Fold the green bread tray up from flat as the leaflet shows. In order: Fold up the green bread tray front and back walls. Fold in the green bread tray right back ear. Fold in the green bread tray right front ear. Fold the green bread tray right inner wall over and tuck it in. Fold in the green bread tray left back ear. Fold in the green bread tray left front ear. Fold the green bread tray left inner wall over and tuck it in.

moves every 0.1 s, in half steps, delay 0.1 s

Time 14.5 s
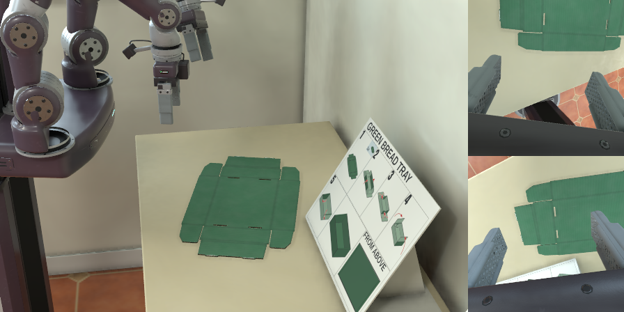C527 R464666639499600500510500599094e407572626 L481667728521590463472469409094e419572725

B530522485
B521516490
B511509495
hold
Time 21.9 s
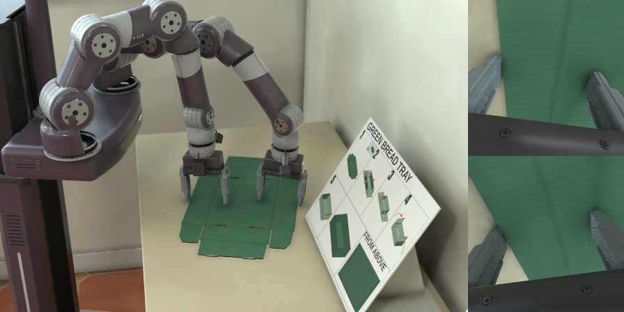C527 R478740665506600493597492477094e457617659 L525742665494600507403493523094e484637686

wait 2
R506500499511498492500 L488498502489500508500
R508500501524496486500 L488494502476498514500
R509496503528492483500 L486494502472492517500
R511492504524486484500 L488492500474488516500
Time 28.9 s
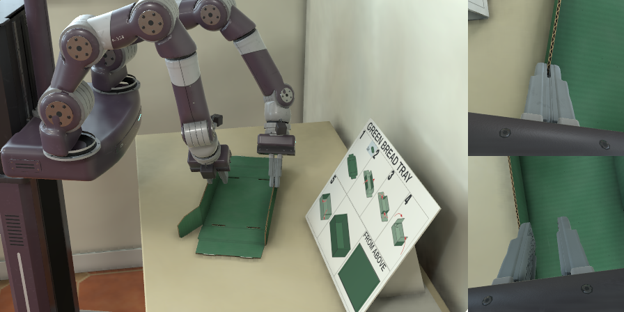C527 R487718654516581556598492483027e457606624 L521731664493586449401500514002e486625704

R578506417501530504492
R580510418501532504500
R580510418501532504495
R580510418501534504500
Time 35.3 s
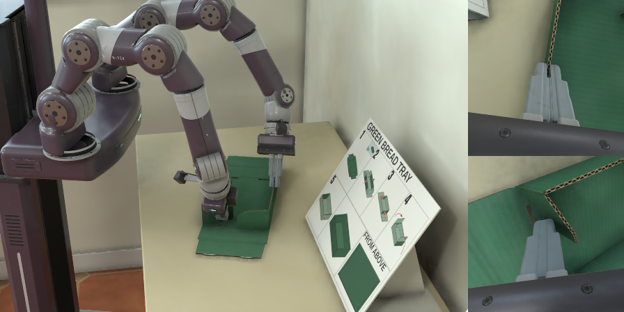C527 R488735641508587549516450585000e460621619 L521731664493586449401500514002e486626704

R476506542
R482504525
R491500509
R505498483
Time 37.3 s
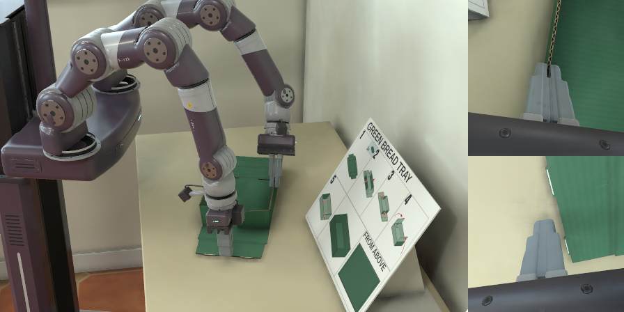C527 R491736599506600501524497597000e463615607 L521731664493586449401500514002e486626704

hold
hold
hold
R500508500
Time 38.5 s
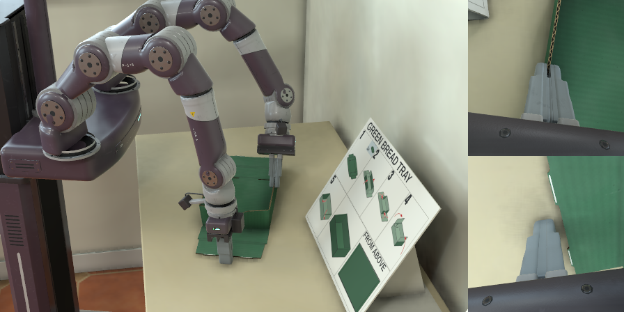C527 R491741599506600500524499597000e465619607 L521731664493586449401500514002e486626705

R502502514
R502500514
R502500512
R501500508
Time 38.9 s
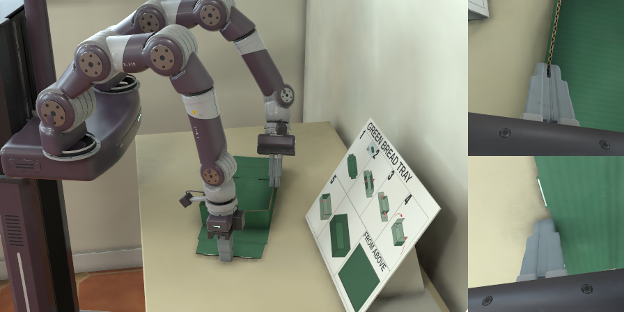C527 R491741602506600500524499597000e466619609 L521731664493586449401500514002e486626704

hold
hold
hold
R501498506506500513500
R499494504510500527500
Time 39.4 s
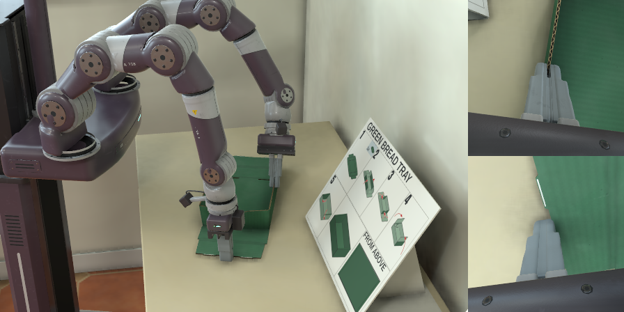C527 R491741602506600500524499597000e466619609 L521731664493586449401500514002e486626705

R499492504513496530500
R501494506515492528500
R501494506520486521500
R503492506527480514500
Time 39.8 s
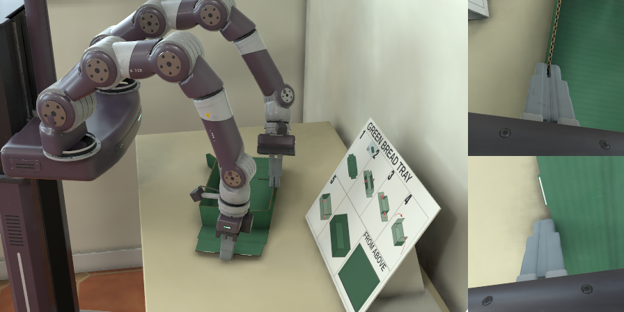C527 R491740602484598507521496598000e469623608 L521731664493586449401500514002e486626705

R503490506531486501500
R501488506533498491500
R501484504534504484500
R501482506534504483500
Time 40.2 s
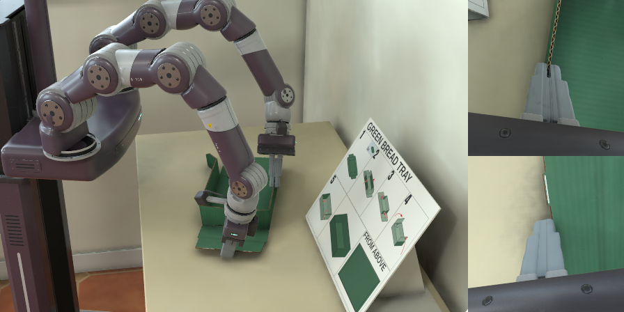C527 R492738603480594527512475596000e469626601 L521731664493586449401500514002e486626705

R500482510531508481500
R501480516527510481500
R503464530520508487500
R505448542513502494516
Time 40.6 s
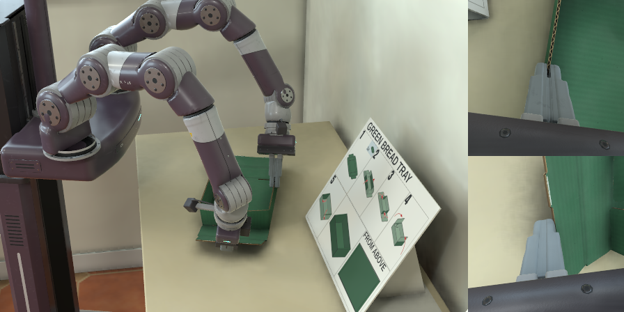C527 R492734605495587549512452587000e464625594 L521731664493586449401500514002e486626705

R497446547
R489452546496500503537
R483462549494500503500
R484472555496498503516
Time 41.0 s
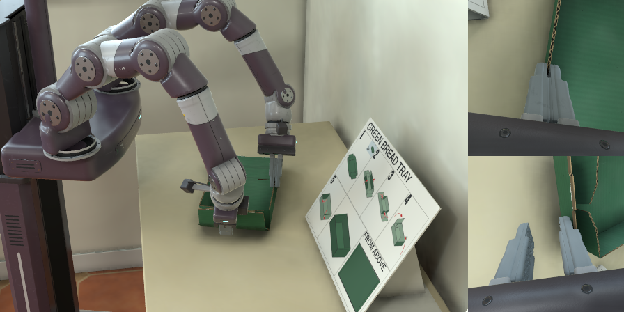C527 R491723613498585552512448585040e461616599 L522731664492586449401500514002e486626705

R485486557496498501500
R485498559496498501500
R492506554496500503500
R501512544496500503500
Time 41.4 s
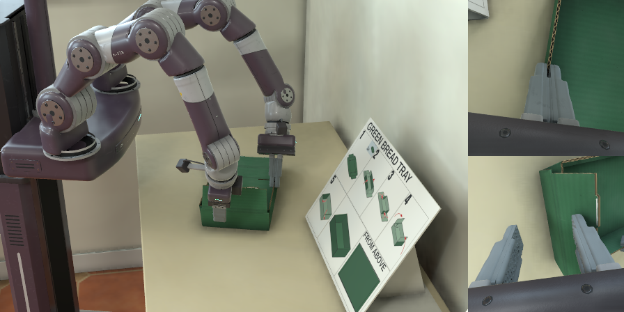C527 R488720627497587549512452587056e460609610 L521731664493586449401500514002e486626705

R504518538496500501500
R505524534496500501497
R505528530492498501500
R504528526486498502494
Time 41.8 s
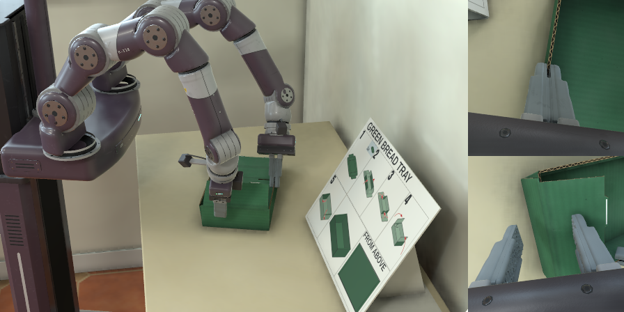C527 R489723634497589546513455588053e462611614 L521731664493586449401500514002e486626705

R501532522476500504500
R501538516468500505495
R499536508464500506500
R500532502462500506500
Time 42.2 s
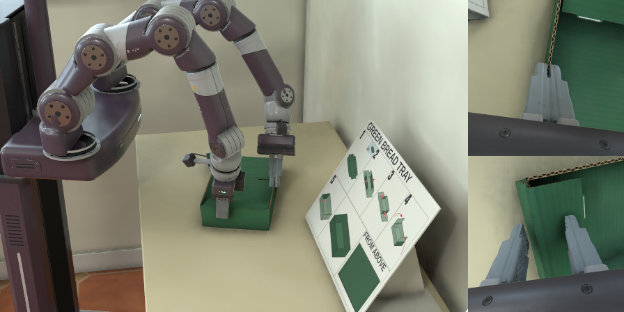C527 R489730639494595531513470594042e466613623 L521731664493586449401500514002e486626705

R500528498460500506500
R500524498460500506503
R499516494462500506500
R499508492464498506500
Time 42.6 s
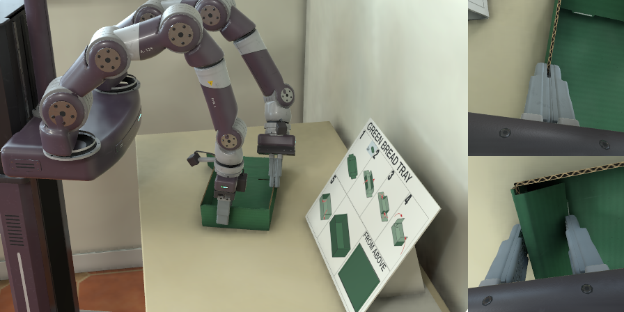C527 R489736639490599504514498599045e470615634 L521731664493586449401500514002e486626704

R501504492472500502500
R501500492484500501460
R500500486494500501490
R499502484500500500490 L493516495502496502532
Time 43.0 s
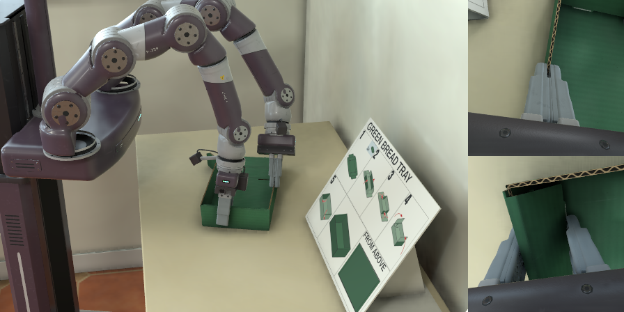C527 R489737637488598486514516598031e470617640 L522731664493586449401500515002e486626705

R500502488502500500490 L491510495502498502500
R499498496512500498466 L493496491502500500540
R498498500516500498500 L499470466502500500540
R496500501516500498500 L507454440502500500533
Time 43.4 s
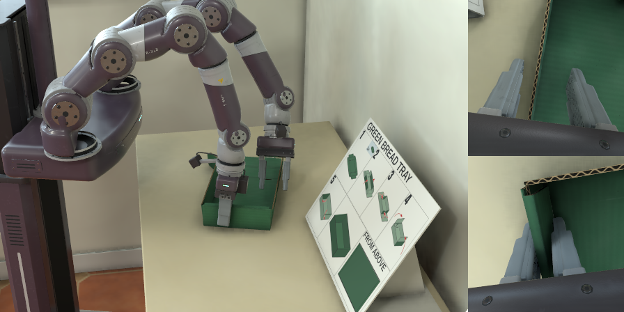C527 R489737636488599492514509599014e470616637 L521732663492586450401499514057e485626704

R498500500508500499500 L514462425505500503500
L517478418507500505504
R500498500 L515490413505500505500
L505498414503500504500
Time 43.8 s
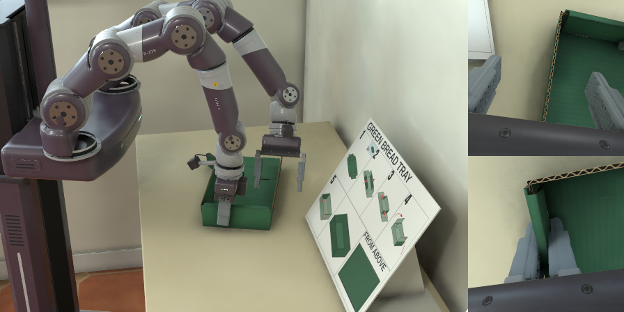C527 R489737636489599500514501599012e470616634 L524725648490588453401496514094e483626695

L497504430
L494506450
L494514475
L499522494
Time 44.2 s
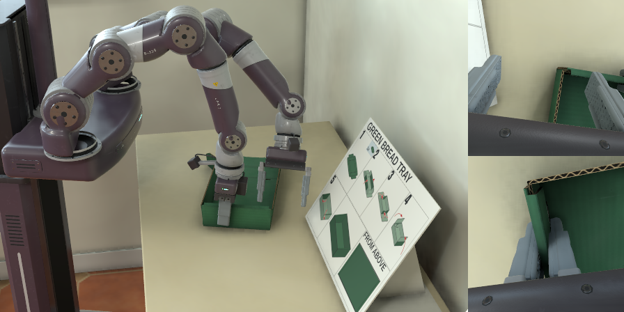C527 R489737636489599500514501599012e470616634 L524726632488588455401494514094e482634686

L500524500
L500526502
L500526502
L500526502
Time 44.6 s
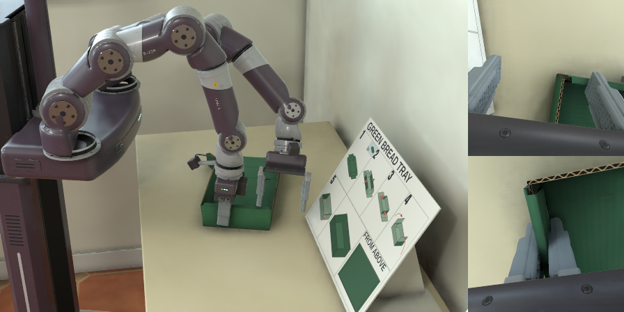C527 R489737636489599500514501599012e470616634 L524728631487587453401492514094e483636686

L500526502503500493500
hold
hold
hold
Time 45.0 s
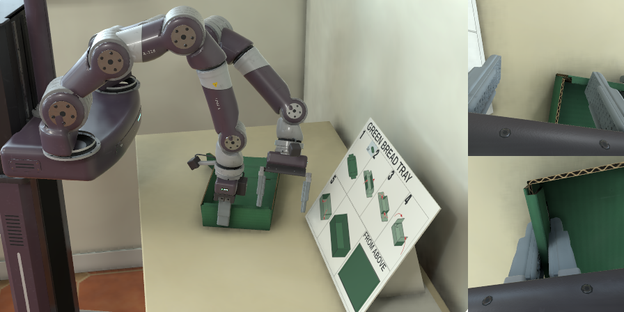C527 R489737636489599500514501599012e470616634 L524728631485587454401491514094e483637686

R500498500500500498508 L500528502
L500530502
R500500500 L500530502
R498500500500500500508 L500528500
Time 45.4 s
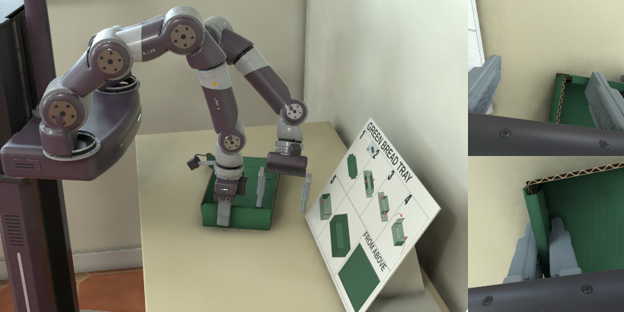C527 R489738636490600500514501599014e470616634 L524729632485587454401491514094e483637686

R498502500
R498502500500500502514
hold
R502498500
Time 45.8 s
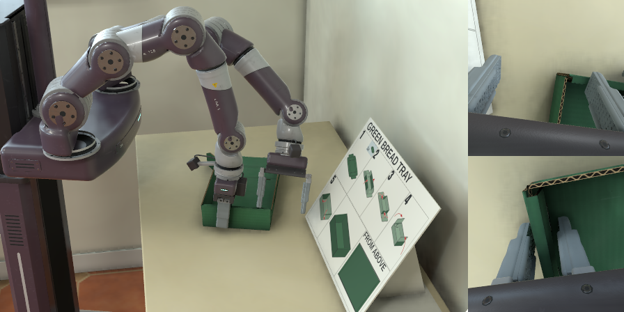C527 R489738636489599500514502599028e471617634 L524729632485587454401491514094e483638686

hold
hold
hold
R500482502510500498526 L502496500
R501462504522500497536 L505470505501498492488
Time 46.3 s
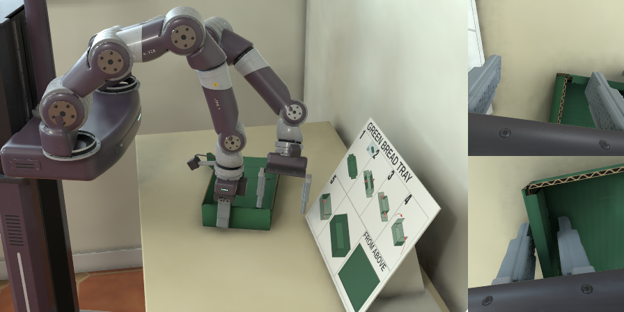C527 R489737636489599501514501599028e471617634 L524729632486588454401491514094e483638686

R499442504532500495500 L509458531499492492500
R495430507536500494500 L508466564499488494470
R500432512532508497500 L507480580497486494500
R503446518529518502500 L511488583497484496481
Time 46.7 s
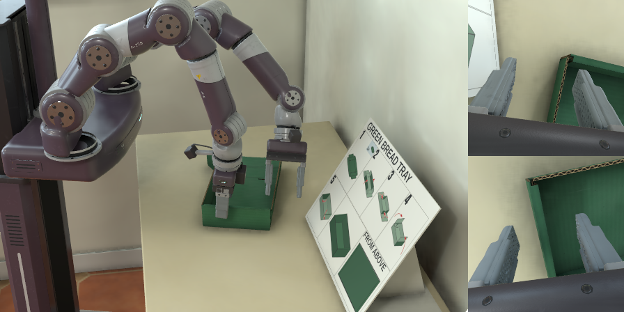C527 R489725637493597524515478596064e464608626 L526722640492588453400495508064e482628690

R508464523525526504500 L513494583498484498500
R510480527523528504500 L513496581498484498485
R511490529519530507500 L511498581498484498500
R511494529516532510500 L509498582496484499488
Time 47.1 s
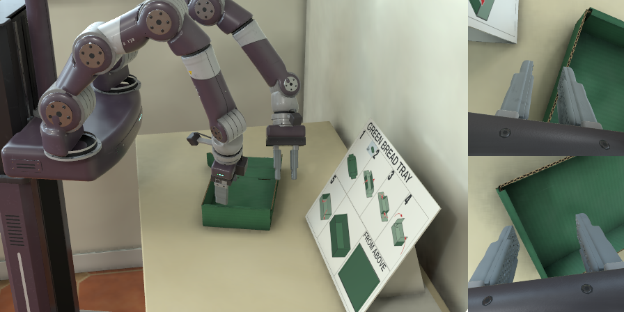C527 R491718642497591541533462586064e461605622 L529721658500586450400497495030e482621700

R511498531512532512500 L509500582496484499500
R512502535508534513500 L511502581498484498494
R514506534506534513500 L513504581498484498500
R514508534506534513500 L511506581498484498497
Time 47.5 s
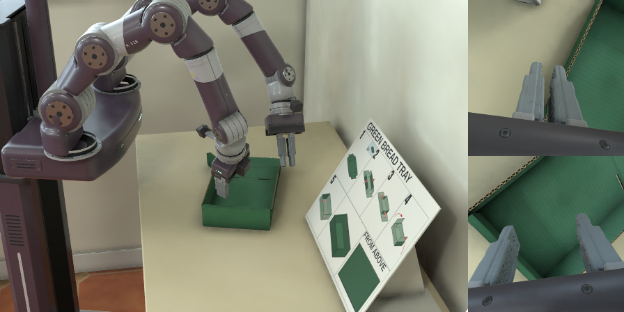C527 R494718649500588548557461572064e462606623 L531721675507585448401498483012e483618711

R512512535506534515500 L511506579498484498500
R512516535506534515500 L511506579498482498500
R514520534504534515500 L512506579497482496500
R511522533504534515500e510514511 L510506577497484496493e507504547
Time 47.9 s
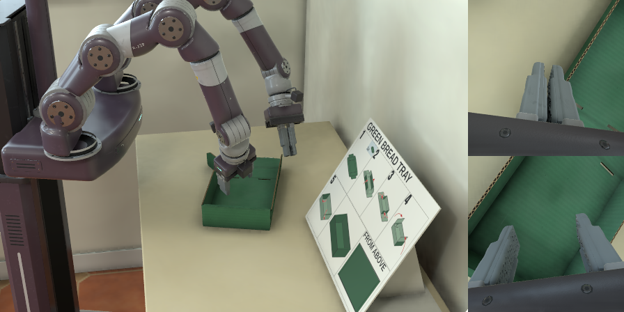C527 R498722658502586552580467550064e466611628 L534723695517583447405499469008e483618725

R509524529506534515500 L508504564498488498500
R510528525506532515500 L505504546500492500500
R507530521504532515500 L501502522500496500500
R505528519505534517500
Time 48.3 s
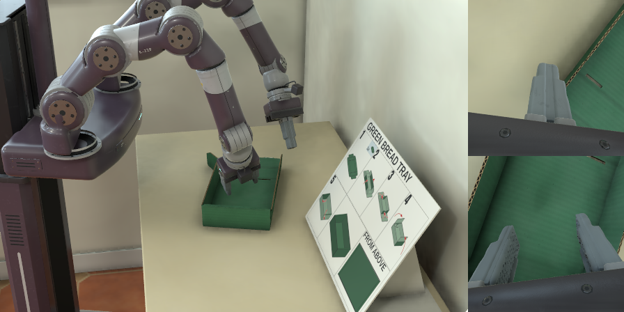C527 R500728664504584554593477528064e470617631 L535724706521582447407499463000e484618732

R504524515505534517500 L498498498
R502522512504532515500
R500520510504530515500
R499520506502530516500
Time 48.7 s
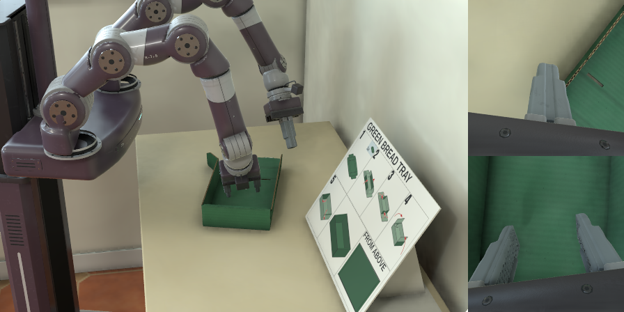C527 R501733667507583555599488506064e472620632 L535724705521582447407499463000e484618732

R498522502502528516500
R498524500502524514500
R498522498501514508500
R498516498
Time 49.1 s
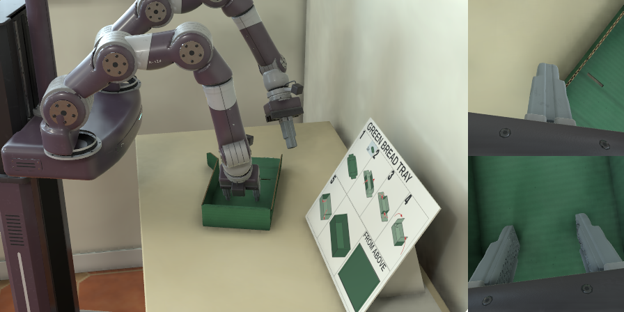C527 R501738668507583555599500487064e474625633 L535724705521582447407499463000e484618732

R498512498
hold
hold
hold
hold
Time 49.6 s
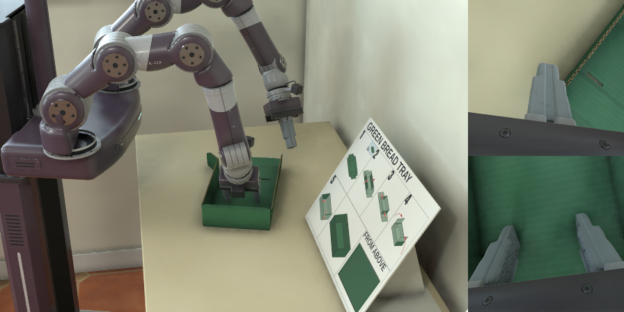C527 R501738667507583556599500486064e474626633 L535724705521582447407500463000e484619732

L500498498
hold
L500500498
hold
L500498498
L500502498
L500530500
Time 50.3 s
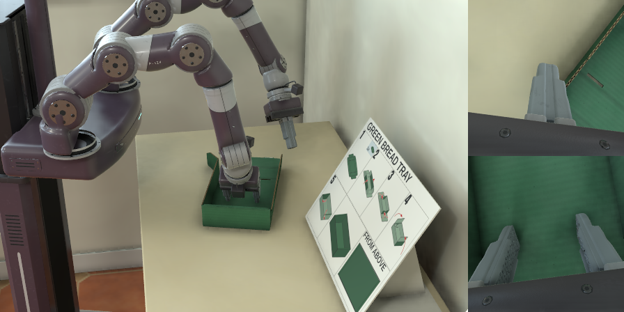C527 R501738667507583556599500486064e474626633 L535724705521582447407500463000e484619731

L495556505502500498500
L473550510503510491500
L447530512506520487500
L432512505506524485500
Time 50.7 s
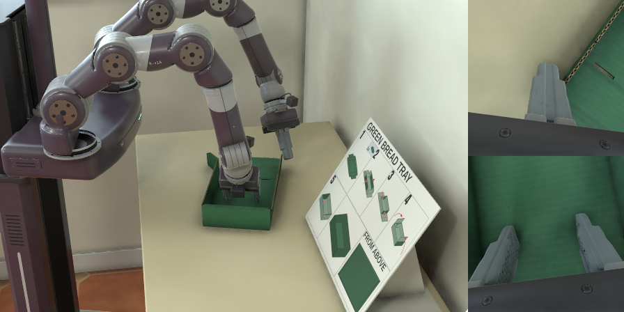C527 R501738667507583556599500486064e474626633 L530734707521582447405505470000e485625733

L428506491506526487500
L438506479506530487500
L449506470506532489500
L462504462506530489500
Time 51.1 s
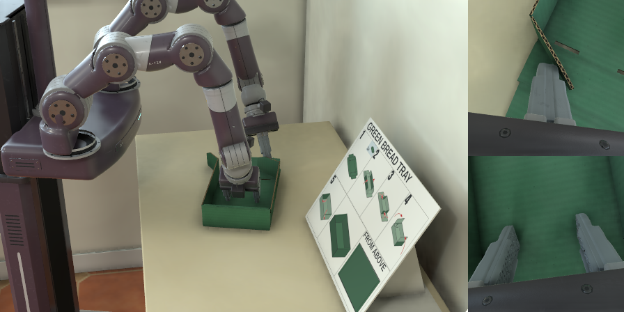C527 R501738667507583556599500486064e474626633 L518735704519582446402515488000e482623733

L470504454506530489500
L482506448506530489500
L494506446504530487500
L509506442502528488500
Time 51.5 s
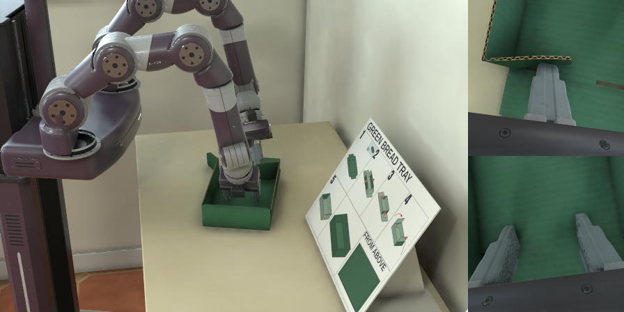C527 R501738667507583556599500486064e474626633 L513737694514583446404524512000e481622726

L523506440502526488500
L528506449502518489500
L525502466501512492500
L516498483501508494500
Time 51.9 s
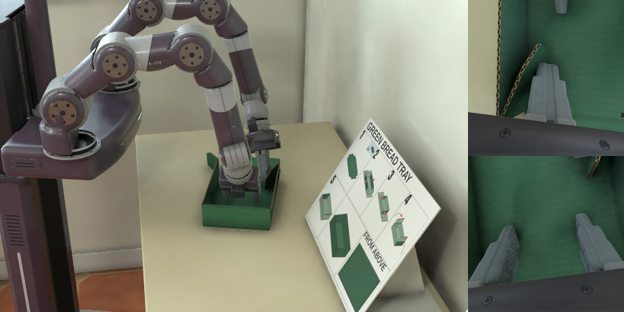C527 R501738667507583556599500486064e474626633 L517739683512583446409531528000e483626718

L500498500501508494500
L481494533503516491500
L466492566504522489500
L456490582504524487500
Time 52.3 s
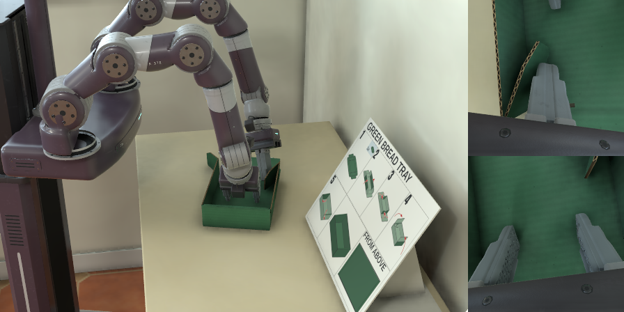C527 R501738667507583556599500486064e474626633 L516738687511584446415536538000e483625718

L454488582504524489500
L454484580505526491500
L454480578505526491500
L447478575505526493500
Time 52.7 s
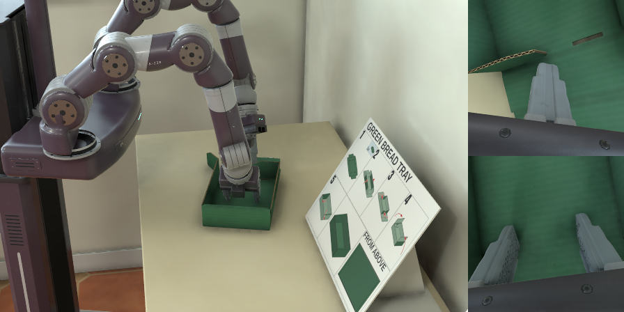C527 R501738667507583556599500486064e474626633 L505734707508584446428542555000e477620734

L440478568505526495500
L427480552505524495500
L416482534505520495500
L410482520503518495500
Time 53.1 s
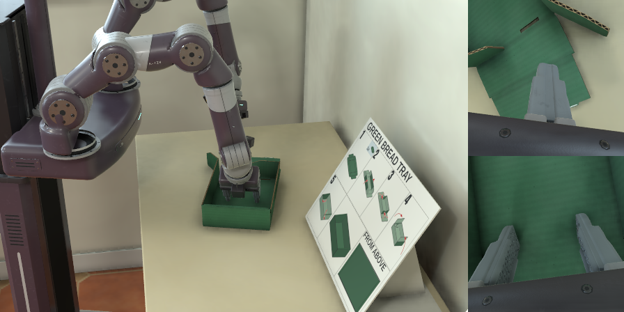C527 R501738667507583556599500486064e474626633 L492730718504585447440544567000e472615741

L409484512503518495500
L412496492503520495500
L424510465503522495500
L458526442503524495500
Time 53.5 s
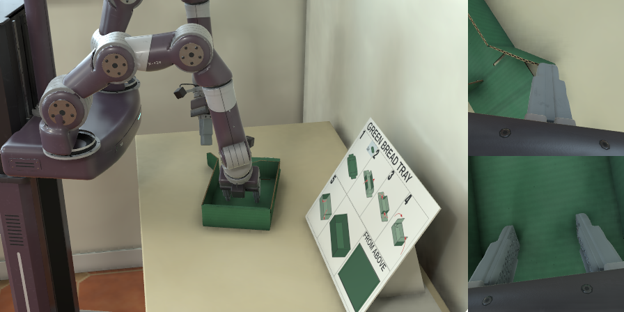C527 R501738667507583556599500486064e474626633 L472729716500586449454546576000e461610742

L496534436503524495500
L532526471501522494500
L554512512500520490500
L567504524498520488500
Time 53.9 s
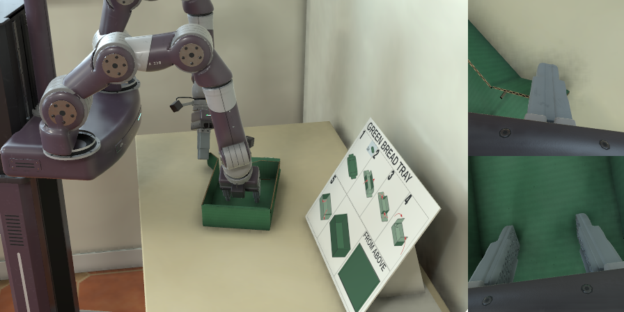C527 R501738667507583556599500486064e474626633 L475734710496587450468546583000e465615735

L571502513498520488500
L570502493500520488500
L564502472500522488500
L553502451498520490500
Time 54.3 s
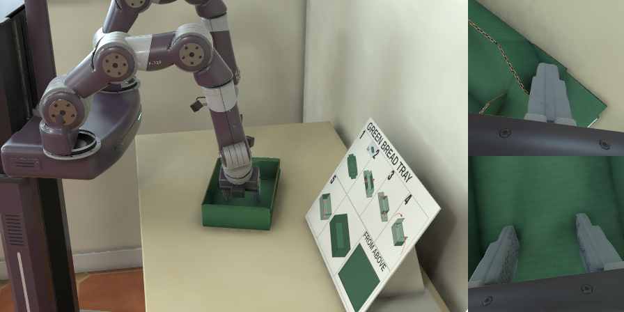C527 R501738667507583556599500486064e474626633 L490735711496587450486549586000e471618736

L541504439498518488500
L522506432500520486500
L501508429500520486500
L475510433498516490500
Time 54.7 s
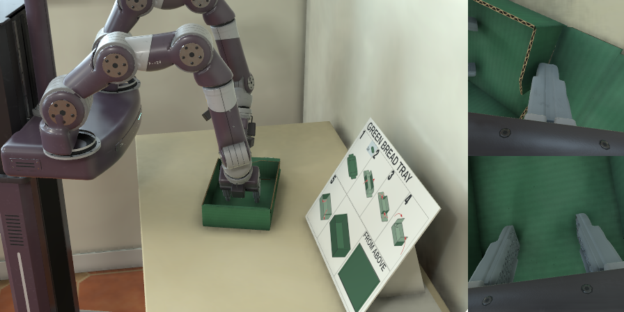C527 R501738667507583556599500486064e474626633 L497736698495587451504549587000e475621727

L459508444497512492500
L457506460
L465504473
L480500487500500500500
